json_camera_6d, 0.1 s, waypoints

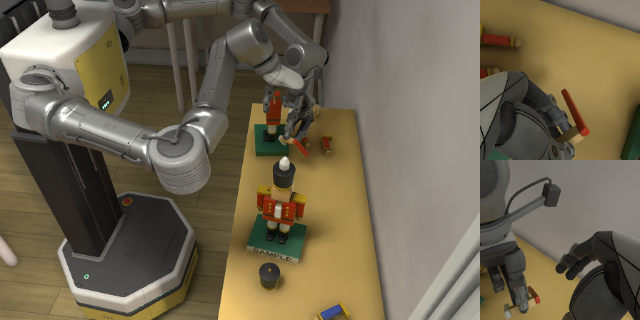R 121 -137 1052, -4 67 74, 99 11 -4, 82, tips 11 2 134, 26 100 135, 7 100 135, -11 43 72. L 145 -66 1153, -50 85 -15, -58 -46 -68, 8, tips 17 -38 134, 26 -63 135, 7 -63 135, -11 -47 60. Base. Camera 899, -1 -72 -70
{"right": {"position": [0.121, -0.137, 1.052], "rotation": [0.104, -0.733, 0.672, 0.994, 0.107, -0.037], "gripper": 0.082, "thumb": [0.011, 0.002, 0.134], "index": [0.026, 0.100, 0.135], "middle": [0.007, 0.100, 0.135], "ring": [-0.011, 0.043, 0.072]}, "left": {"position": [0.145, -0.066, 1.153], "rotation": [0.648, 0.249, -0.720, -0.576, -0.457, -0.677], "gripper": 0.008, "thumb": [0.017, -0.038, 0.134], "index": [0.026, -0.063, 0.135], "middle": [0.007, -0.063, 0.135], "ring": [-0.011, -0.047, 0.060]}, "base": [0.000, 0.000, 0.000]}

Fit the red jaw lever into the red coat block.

{"right": {"position": [0.131, -0.144, 1.088], "rotation": [0.327, -0.691, 0.645, 0.943, 0.283, -0.176], "gripper": 0.081, "thumb": [0.011, 0.002, 0.134], "index": [0.025, 0.099, 0.135], "middle": [0.007, 0.100, 0.135], "ring": [-0.011, 0.044, 0.072]}, "left": {"position": [0.145, -0.083, 1.156], "rotation": [0.754, 0.303, -0.583, -0.365, -0.546, -0.754], "gripper": 0.000, "thumb": [0.019, -0.054, 0.128], "index": [0.024, -0.055, 0.133], "middle": [0.007, -0.055, 0.131], "ring": [-0.011, -0.046, 0.060]}, "base": [0.000, 0.000, 0.000]}
